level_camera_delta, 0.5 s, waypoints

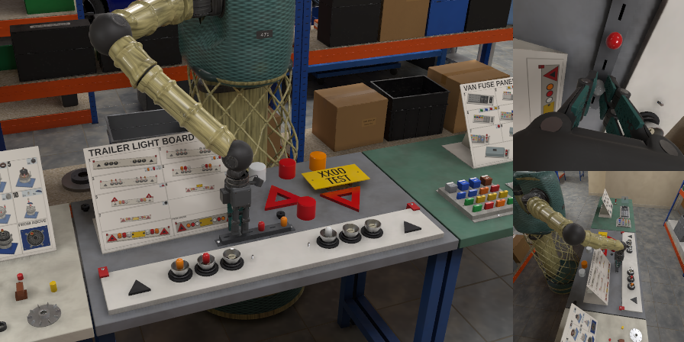R -47 1013 1480, 0 100 0, 35 -1 -94, 16. Base. Camera 1058, 0 49 87, 100 -1 0

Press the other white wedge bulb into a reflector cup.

R496449459500500500491
